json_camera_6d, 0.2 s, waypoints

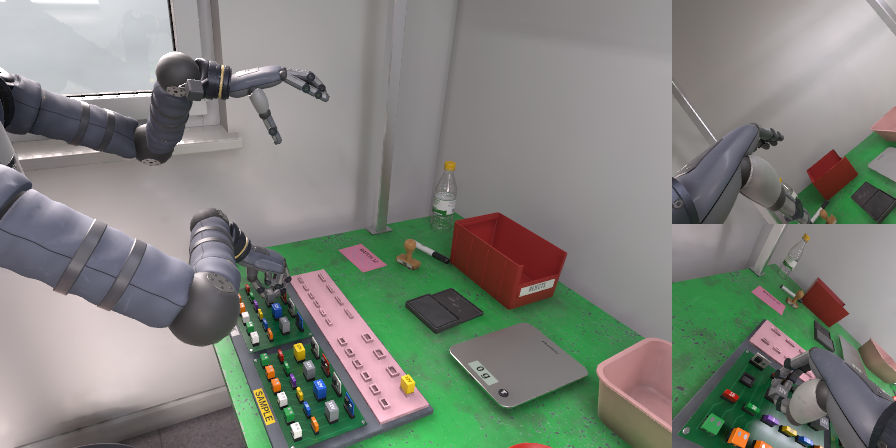R -147 149 1040, 2 89 46, 91 -21 36, 7, tips 14 36 123, 29 55 124, 7 60 125, -10 43 56, -22 42 51. L -68 -199 874, 63 62 47, -75 64 16, 96, tips 15 12 123, 21 -106 124, 4 -106 125, -13 -107 122, -28 -104 102. Base. Camera 1421, 3 -89 -46
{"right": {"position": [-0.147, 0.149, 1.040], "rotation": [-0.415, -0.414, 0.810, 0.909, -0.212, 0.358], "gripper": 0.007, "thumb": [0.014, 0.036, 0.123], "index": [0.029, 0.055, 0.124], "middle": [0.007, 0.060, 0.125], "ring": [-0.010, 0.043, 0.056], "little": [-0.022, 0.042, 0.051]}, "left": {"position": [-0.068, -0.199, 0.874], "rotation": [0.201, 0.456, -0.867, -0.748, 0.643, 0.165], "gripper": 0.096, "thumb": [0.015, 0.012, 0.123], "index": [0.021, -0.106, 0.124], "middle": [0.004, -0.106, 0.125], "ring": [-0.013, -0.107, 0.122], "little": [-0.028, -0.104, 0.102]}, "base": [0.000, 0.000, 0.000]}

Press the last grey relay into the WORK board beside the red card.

{"right": {"position": [-0.149, 0.166, 1.045], "rotation": [-0.415, -0.407, 0.814, 0.909, -0.206, 0.362], "gripper": 0.000, "thumb": [0.021, 0.078, 0.098], "index": [0.019, 0.037, 0.115], "middle": [0.004, 0.037, 0.112], "ring": [-0.010, 0.043, 0.056], "little": [-0.021, 0.041, 0.051]}, "left": {"position": [-0.066, -0.198, 0.874], "rotation": [0.201, 0.456, -0.867, -0.749, 0.642, 0.164], "gripper": 0.096, "thumb": [0.015, 0.012, 0.123], "index": [0.021, -0.106, 0.124], "middle": [0.004, -0.106, 0.125], "ring": [-0.013, -0.107, 0.122], "little": [-0.028, -0.104, 0.102]}, "base": [0.000, 0.000, 0.000]}
